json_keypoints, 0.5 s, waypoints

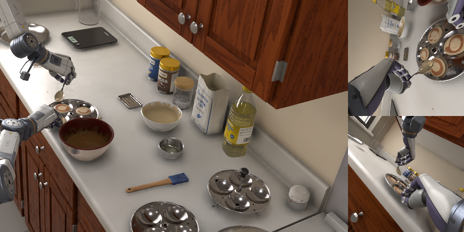R 283 306 28, 37 53 -77, 44 62 64, 0, tips 15 38 124, 21 51 126, 4 51 124, -12 50 122, -28 49 109. L 317 485 96, 15 52 -84, -98 21 -5, 3, tips 15 -38 124, 22 -56 125, 4 -55 125, -12 -50 121, -28 -52 110. Base. Camera 393 -1184 1073, 17 82 -55, 98 -12 12
{"right": {"points": [238.1, 243.0, 120.1, 278.3, 299.8, 21.9, 287.2, 312.3, 34.7], "thumb": [15.0, 38.0, 124.4], "index": [20.8, 51.2, 125.8], "middle": [3.5, 51.3, 123.6], "ring": [-12.3, 49.6, 121.7], "little": [-27.6, 49.2, 109.4]}, "left": {"points": [298.4, 422.9, 197.3, 305.6, 487.4, 95.8, 327.6, 482.8, 96.9], "thumb": [14.8, -37.8, 123.9], "index": [21.8, -56.1, 125.3], "middle": [4.1, -54.6, 124.7], "ring": [-12.1, -50.3, 120.8], "little": [-27.9, -52.2, 109.6]}, "base": [0.0, 0.0, 0.000]}

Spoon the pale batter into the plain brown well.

{"right": {"points": [238.0, 243.3, 119.8, 278.1, 300.0, 21.4, 287.0, 312.7, 34.4], "thumb": [15.4, 52.0, 119.5], "index": [20.2, 46.3, 123.9], "middle": [3.6, 50.8, 123.4], "ring": [-12.2, 47.7, 120.5], "little": [-27.6, 49.1, 109.4]}, "left": {"points": [292.5, 469.0, 195.8, 296.0, 495.8, 78.4, 315.9, 495.1, 80.6], "thumb": [16.3, -45.6, 121.3], "index": [20.3, -50.5, 123.3], "middle": [4.2, -52.1, 123.6], "ring": [-12.0, -50.6, 121.6]}}
